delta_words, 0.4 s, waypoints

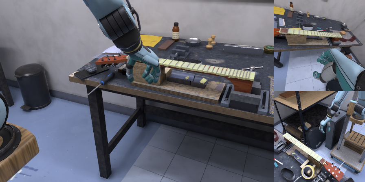R -7 367 722, -21 96 17, 87 11 48, 37, tips 15 22 124, 21 72 125, 4 75 125, -12 74 122, -27 82 110. Camera 542, -2 50 86, 100 3 0

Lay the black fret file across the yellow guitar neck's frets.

R left 82 down 48 away 154 tipnear 3 cw 31 tipleft 5 open 2t500498500i500501500m500499500r500500500l500494500
